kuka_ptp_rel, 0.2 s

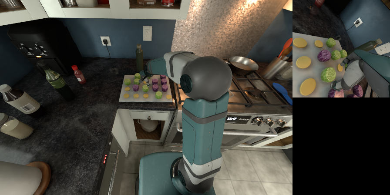R joints -17 20 105 18 -15, 608 178 1004, 7 -14 -99, 87 49 -1, 39, tips 15 9 124, 15 84 126, 6 43 74. Torso joints 592. Base. Head 0 50. Camera 17 173 1539, 64 0 -77, 0 -100 0

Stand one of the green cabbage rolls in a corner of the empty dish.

PTP_REL {A1 -0.08, A2 0.08, A3 0.15, A4 -0.45, A5 0.11}
GRIP(39.3)
